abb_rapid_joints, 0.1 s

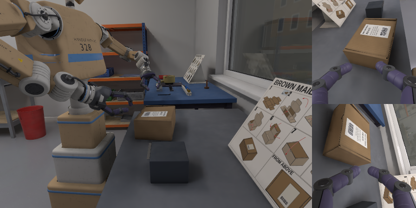R joints 15 86 -70 130 15 -1 80, 326 -252 172, 62 65 -44, 62 -6 78, 12, tips 0 -14 146, 0 14 147. L joints 36 60 -58 122 -30 -6 138, 370 135 173, 36 -77 -53, -93 -33 -14, 40, tips 0 28 146, 0 -28 146. Torso joints 529. Base. Camera 519 -921 364, -12 96 -26, 99 12 -3
T_ROB_R: MoveAbsJ [15.0,86.2,-70.3,130.4,14.7,-1.0,79.7], vmax, fine, tool0;
T_ROB_R: g_MoveTo 11.6;
T_ROB_R: Set_thumb [0.0,-14.2,145.7];
T_ROB_R: Set_index [0.0,14.0,146.5];
T_ROB_L: MoveAbsJ [35.5,60.5,-58.2,121.7,-30.0,-6.5,138.2], vmax, fine, tool0;
T_ROB_L: g_MoveTo 39.7;
T_ROB_L: Set_thumb [0.0,28.2,146.2];
T_ROB_L: Set_index [0.0,-28.1,146.3];
Set_torso [528.9];
Set_base [0.0,0.0,0.0];

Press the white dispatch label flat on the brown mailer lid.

Stop;
